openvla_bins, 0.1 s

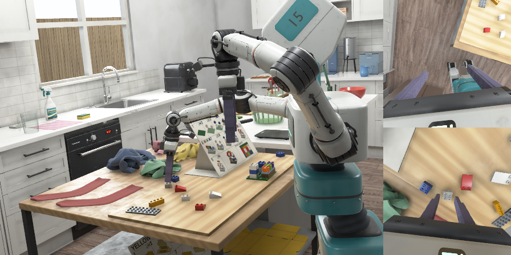R -100 215 1966, -9 97 21, -6 21 -98, 47. L 114 14 1298, 8 98 20, 12 -21 97, 128. Base. Camera 657, -8 -98 -20

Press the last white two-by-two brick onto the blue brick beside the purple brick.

128 128 128 128 128 128 94 128 128 128 128 128 128 255 128 128 128
